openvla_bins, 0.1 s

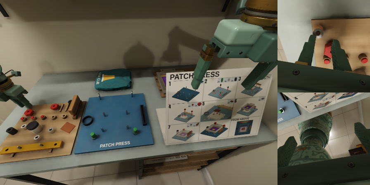R 192 -22 254, 1 71 71, 100 0 -1, 110. L -572 63 558, 0 71 70, 99 10 -11, 30. Base. Camera 489, 0 -71 -71

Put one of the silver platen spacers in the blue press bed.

128 128 128 128 128 128 255 128 128 129 128 128 128 71 128 128 128
